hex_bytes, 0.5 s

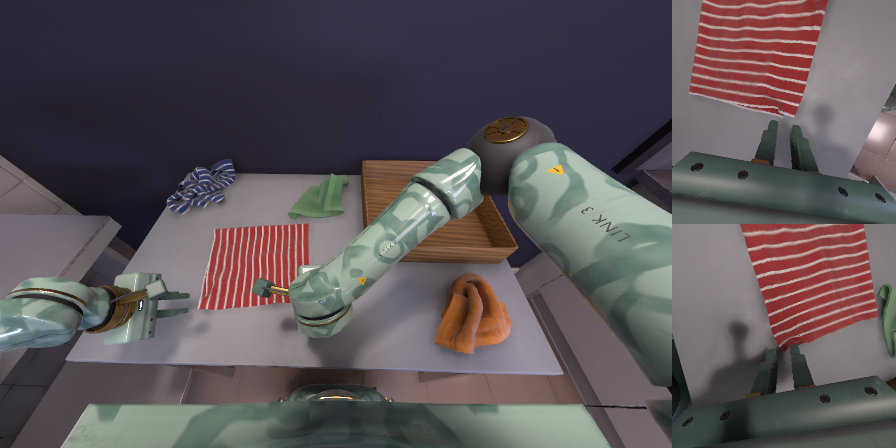R -66 488 179, -23 91 35, -3 -37 93, 19. L -335 487 162, 19 91 36, 11 34 -93, 19. Base. Head 0 52. Camera 1337, 0 79 62, 100 0 0

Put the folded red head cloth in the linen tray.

6C78D657997285F67ABCE7785DC6136807B6615BEC800800800800800
